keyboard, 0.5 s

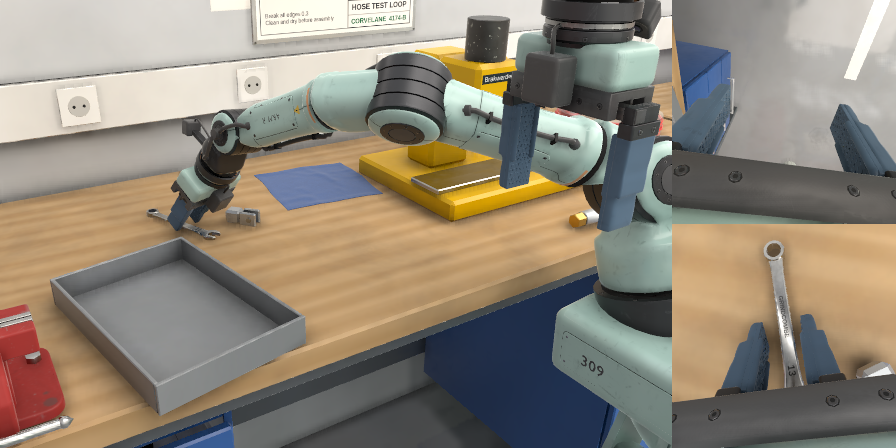R -256 447 1005, -51 78 37, 60 1 80, 32. L 187 197 496, 0 100 0, 52 0 -86, 94. Camera 470, 0 42 91, 100 0 0

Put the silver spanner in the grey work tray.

R> a15 f8 w11 k5 l7
